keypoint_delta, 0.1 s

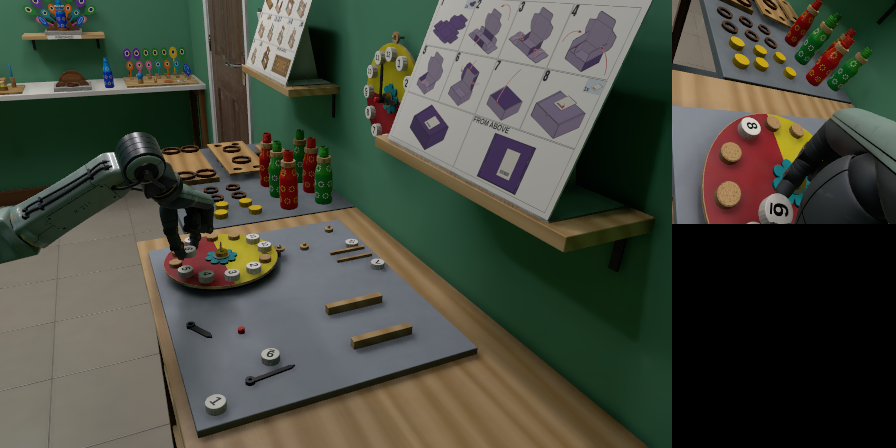R -301 513 997, 1 100 -1, 35 0 94, 15, tips 20 33 148, 21 78 150, 8 54 76, -14 52 67. Base. Camera 610, 1 42 91, 100 -2 0

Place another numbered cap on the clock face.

R478510514508500513488500488t501511498i501490497m500500500r500500500
